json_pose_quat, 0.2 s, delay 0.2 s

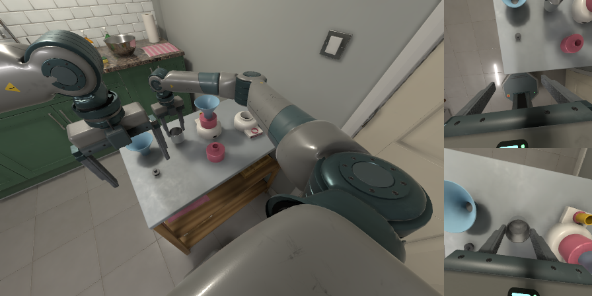R 718 -225 81, 0 0 -100, -1 -100 0, 68. L 435 -25 269, 0 0 -100, 0 -100 0, 128. Base. Camera 119 -49 617, 51 -41 -76, -62 -79 0
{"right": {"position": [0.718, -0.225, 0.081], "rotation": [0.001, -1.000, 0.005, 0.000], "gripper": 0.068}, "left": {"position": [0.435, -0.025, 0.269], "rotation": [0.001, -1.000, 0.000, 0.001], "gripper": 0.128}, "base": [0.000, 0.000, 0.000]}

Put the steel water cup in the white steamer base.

{"right": {"position": [0.640, -0.268, 0.132], "rotation": [0.000, -0.999, 0.033, 0.003], "gripper": 0.063}, "left": {"position": [0.434, -0.025, 0.270]}}
